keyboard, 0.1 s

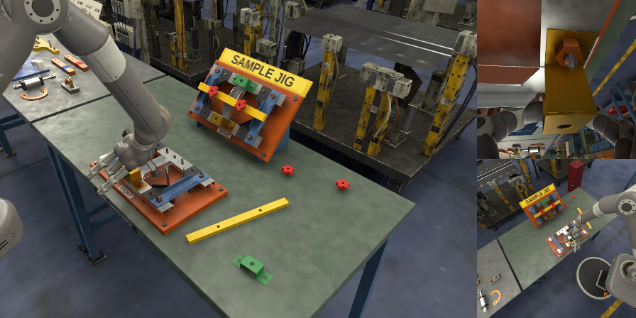R -353 749 932, -48 82 29, -64 -11 -76, 22, tips 0 -25 157, 30 103 172, 0 21 160, -30 104 172. Base. Camera 812, 1 60 80, 100 -1 0

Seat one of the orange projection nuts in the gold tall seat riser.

> z2 index 0 4 -3 ring 0 4 -3
